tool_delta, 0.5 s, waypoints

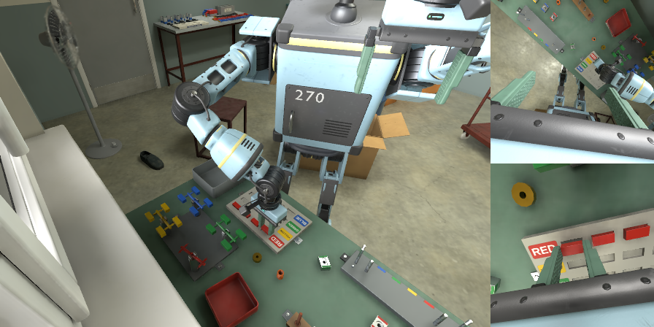R 75 710 526, 0 100 0, -67 0 74, 33. L 246 171 392, 0 100 1, -96 0 29, 110. Base. Camera 1509, 0 64 77, 100 -1 0

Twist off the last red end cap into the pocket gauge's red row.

R501501505500500500467 L500500500 B500500500
